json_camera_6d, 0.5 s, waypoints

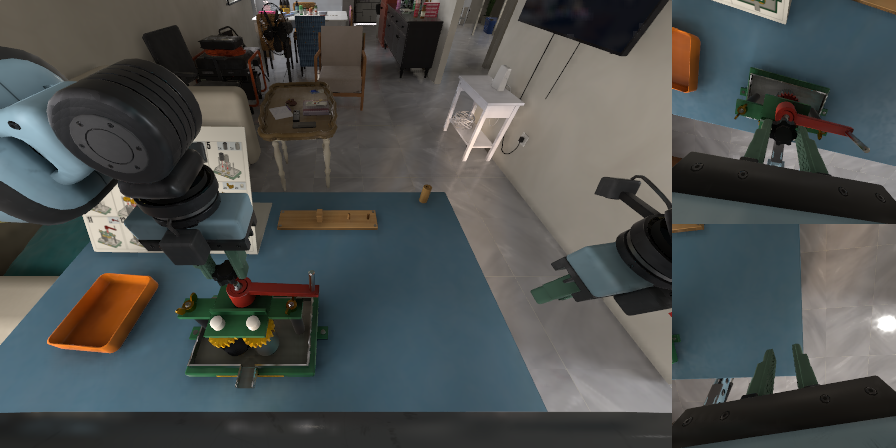R 312 99 343, -4 53 85, 99 -12 12, 24. L -155 63 336, -2 67 74, 100 0 3, 34. Base. Head 0 48. Camera 509, 0 -67 -74
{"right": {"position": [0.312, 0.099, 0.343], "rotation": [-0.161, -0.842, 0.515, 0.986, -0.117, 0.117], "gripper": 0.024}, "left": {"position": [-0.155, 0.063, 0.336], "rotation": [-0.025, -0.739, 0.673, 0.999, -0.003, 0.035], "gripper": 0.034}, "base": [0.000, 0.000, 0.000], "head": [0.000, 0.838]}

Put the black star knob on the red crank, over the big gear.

{"right": {"position": [0.311, 0.099, 0.343], "rotation": [-0.161, -0.843, 0.514, 0.986, -0.116, 0.117], "gripper": 0.024}, "left": {"position": [-0.152, 0.066, 0.341], "rotation": [-0.008, -0.741, 0.671, 1.000, 0.007, 0.020], "gripper": 0.000}, "base": [0.000, 0.000, 0.000], "head": [0.000, 0.837]}
